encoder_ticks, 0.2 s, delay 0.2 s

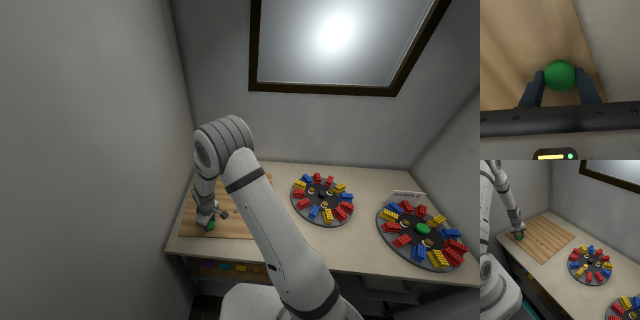R joints -43 48 111 0 21 150, 417 336 26, 0 0 -100, -95 30 0, 43. Torso joints 589. Base. Camera 6 158 807, 73 7 -67, 10 -99 0
1556,2591,3313,2053,2286,3756,43,589,0,0,2048

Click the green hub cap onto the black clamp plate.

1557,2579,3319,2053,2292,3755,33,589,0,0,2048
